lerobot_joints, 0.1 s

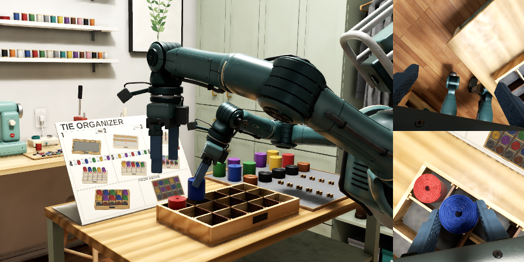R joints 81 40 -68 104 -113 92 50, 536 -156 109, 42 6 -91, 15 -99 1, 51. L joints 125 27 -112 69 -60 97 -142, 533 183 242, 0 0 -100, 0 -100 0, 110. Torso joints 269. Base. Camera 289 1025 443, 21 -97 -16, -98 -21 2
{"right_j1.pos": 80.7, "right_j2.pos": 39.8, "right_j3.pos": -68.2, "right_j4.pos": 103.9, "right_j5.pos": -113.4, "right_j6.pos": 91.6, "right_j7.pos": 50.0, "right_grip.pos": 46, "left_j1.pos": 125.0, "left_j2.pos": 26.5, "left_j3.pos": -111.8, "left_j4.pos": 68.5, "left_j5.pos": -59.7, "left_j6.pos": 97.1, "left_j7.pos": -142.0, "left_grip.pos": 100, "t1.pos": 269.1, "forward.pos": 0.0, "left.pos": 0.0, "turn_left.pos": 0.0}

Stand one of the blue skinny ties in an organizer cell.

{"right_j1.pos": 80.2, "right_j2.pos": 39.9, "right_j3.pos": -68.3, "right_j4.pos": 104.0, "right_j5.pos": -113.7, "right_j6.pos": 91.3, "right_j7.pos": 50.0, "right_grip.pos": 42, "left_j1.pos": 125.0, "left_j2.pos": 26.5, "left_j3.pos": -111.8, "left_j4.pos": 68.5, "left_j5.pos": -59.7, "left_j6.pos": 97.2, "left_j7.pos": -142.0, "left_grip.pos": 100, "t1.pos": 269.1, "forward.pos": -0.3, "left.pos": 0.0, "turn_left.pos": 0.0}
